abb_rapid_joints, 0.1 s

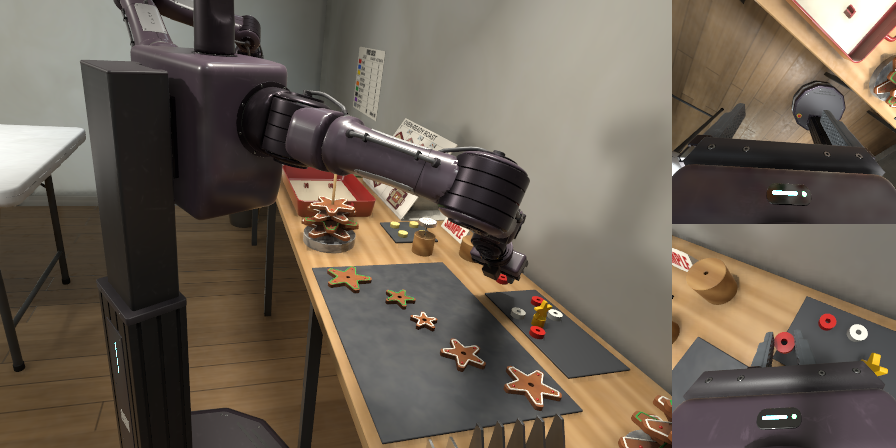R joints 77 80 -103 100 -19 -15 -84, 583 -412 63, 71 4 -70, 5 -100 0, 28. L joints -1 129 2 117 -71 34 127, 384 401 255, 0 0 -100, 5 -100 0, 110. Torso joints 767. Base. Camera -368 -758 555, 66 64 -40, 72 -68 10
T_ROB_R: MoveAbsJ [76.8,80.4,-102.9,99.9,-19.3,-15.2,-83.8], vmax, fine, tool0;
T_ROB_R: g_MoveTo 28.1;
T_ROB_L: MoveAbsJ [-1.4,128.6,2.2,116.6,-70.6,33.9,126.5], vmax, fine, tool0;
T_ROB_L: g_MoveTo 110.0;
Set_torso [766.5];
Set_base [0.0,0.0,0.0];

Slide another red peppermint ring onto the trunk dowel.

T_ROB_R: MoveAbsJ [78.7,82.7,-100.5,106.6,-23.8,-14.8,-85.6], vmax, fine, tool0;
T_ROB_R: g_MoveTo 23.8;
T_ROB_L: MoveAbsJ [-1.5,128.6,2.2,116.5,-70.6,33.9,126.5], vmax, fine, tool0;
Set_base [-0.1,-0.2,0.0];
